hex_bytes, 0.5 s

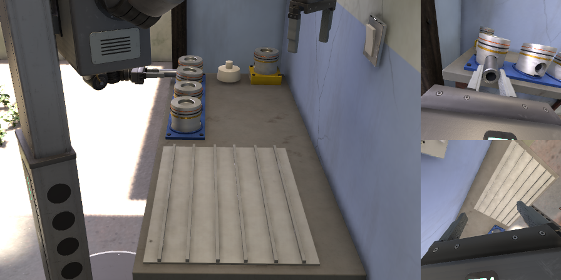R 225 291 1012, 0 100 0, -71 0 -71, 110. L -190 668 1819, 100 0 0, 0 1 -100, 33. Base. Camera 700, 1 47 88, 100 -2 0

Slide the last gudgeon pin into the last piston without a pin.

8008008008008008000007FE807936800800800D5E7FC80080A
